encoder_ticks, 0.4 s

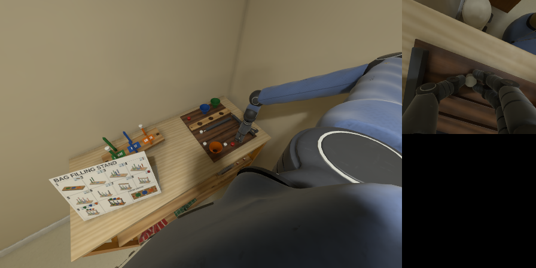R joints 83 84 -119 113 -56 -15 6, 459 -609 36, 0 0 -100, -31 95 0, 13, tips 0 -18 176, 15 17 178, -15 19 178. Torso joints 921. Base. Head -31 53. Camera 117 -50 868, 51 -31 -80, -52 -85 0
2987,3006,691,3334,1412,1882,2121,13,0,-18,176,15,17,178,-15,19,178,921,0,0,2048,1690,2650

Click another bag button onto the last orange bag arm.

3058,2960,684,3389,1340,1882,2176,0,0,2,167,15,1,171,-15,2,172,921,0,0,2049,1690,2650
